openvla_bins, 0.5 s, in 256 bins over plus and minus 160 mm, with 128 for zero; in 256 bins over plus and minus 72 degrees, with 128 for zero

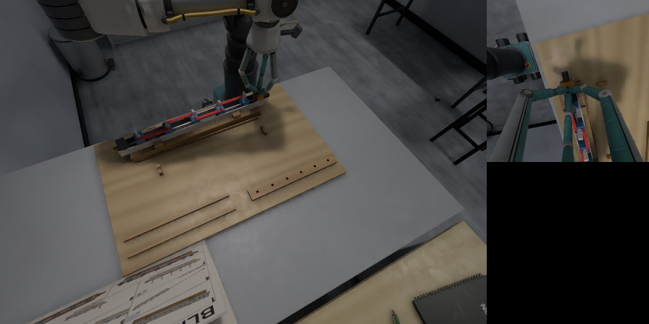R 44 -217 715, -3 49 87, -30 83 -48, 3, tips 0 -8 199, 7 3 200, -6 4 199. Base. Camera 607, 3 -49 -87

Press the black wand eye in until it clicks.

128 128 128 129 116 106 0 128 128 128 128 128 128 127 128 129 128 128 128
